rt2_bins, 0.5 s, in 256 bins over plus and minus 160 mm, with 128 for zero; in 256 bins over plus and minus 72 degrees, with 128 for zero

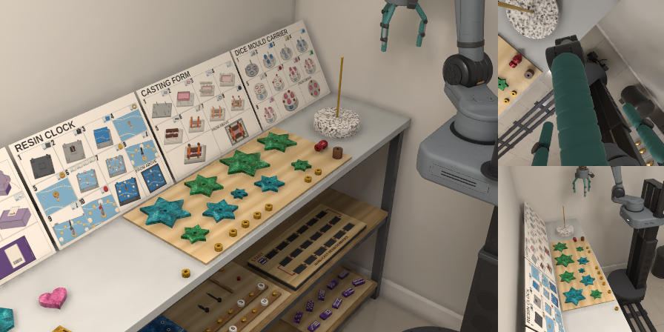R 442 -218 349, 0 0 -100, 0 -100 0, 128. Base. Camera -422 1563 1075, 54 -66 -52, -77 -63 1

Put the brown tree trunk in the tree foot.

0 132 149 104 124 128 135 92 128 128 128
